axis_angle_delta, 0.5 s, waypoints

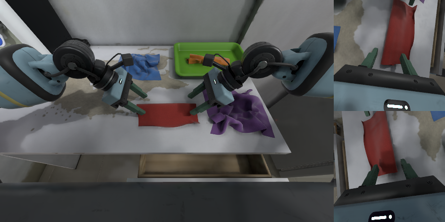R 481 -92 160, -1 59 -80, 100 0 -1, 62. L 481 85 161, -1 -59 -81, -100 0 1, 62. Base. Head 0 57. Camera 234 0 496, 54 0 -84, 0 -100 0

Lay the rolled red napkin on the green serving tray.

right position: 0.1 0.0 -1.8; rotation: -0.99 0.14 0.07 0.3
left position: 0.0 0.0 -1.9; rotation: -0.54 -0.54 0.65 0.1
head: -0.1 -0.1
